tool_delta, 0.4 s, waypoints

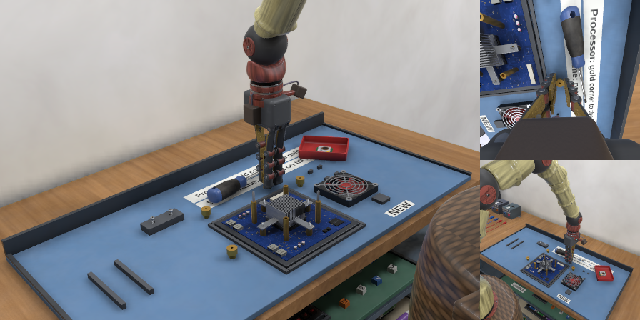R 34 554 1071, 0 100 0, -60 0 80, 17. Camera 596, -2 43 90, 100 4 0

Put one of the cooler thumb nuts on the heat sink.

R503496431500499450492
